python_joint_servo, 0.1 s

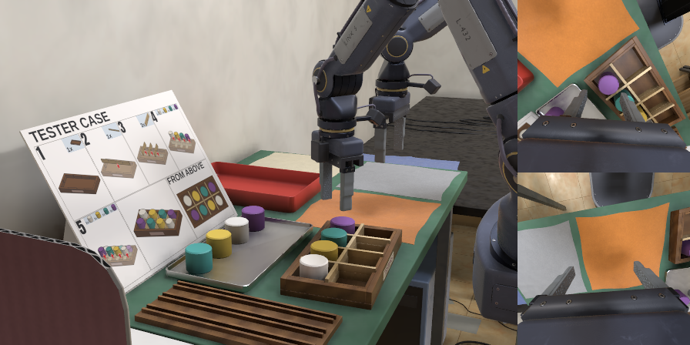R joints -10 24 1 111 -26 52 28, 411 -170 129, 0 0 -100, 0 100 0, 110. L joints -31 38 -13 105 -15 46 84, 430 76 92, -1 0 -100, -80 60 0, 61. Torso joints 494. Base. Camera -7 1102 472, 48 -83 -28, -87 -50 -2
right.servo_j([-0.176, 0.411, 0.016, 1.942, -0.449, 0.909, 0.490])
right.gripper.move(0.110)
left.servo_j([-0.545, 0.661, -0.235, 1.832, -0.254, 0.804, 1.473])
left.gripper.move(0.061)
torso.move(0.494)
base.move(0.000, 0.000, 0.000)

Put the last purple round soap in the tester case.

right.servo_j([-0.176, 0.412, 0.015, 1.941, -0.449, 0.910, 0.490])
left.servo_j([-0.497, 0.718, -0.225, 1.691, -0.238, 0.876, 1.416])
